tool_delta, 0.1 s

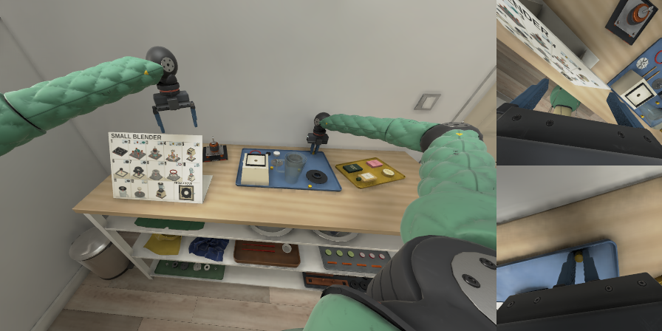R 412 576 874, 0 100 0, 99 0 -10, 15. L -267 275 599, 0 100 0, 91 0 42, 110. Base. Camera 596, 0 62 79, 100 0 0

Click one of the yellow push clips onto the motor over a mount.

R500500472500500500495 L500500500 B500500500
